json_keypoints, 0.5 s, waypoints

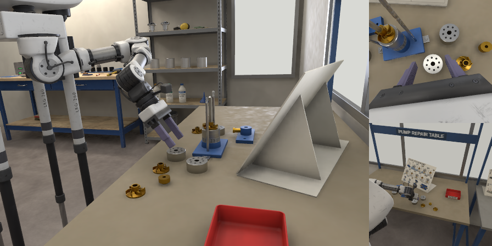R 701 123 61, 54 20 -81, 35 -94 0, 70. Base. Camera 1200 -474 322, -59 76 -26, 80 60 -5
{"arm": {"points": [635.9, 99.2, 158.7, 685.3, 165.6, 60.8, 717.1, 81.0, 61.1]}, "base": [0.0, 0.0, 0.000]}

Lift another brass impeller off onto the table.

{"arm": {"points": [650.4, 178.1, 207.7, 702.2, 237.9, 109.7, 729.1, 166.3, 110.1]}, "base": [-0.1, 0.1, 0.000]}
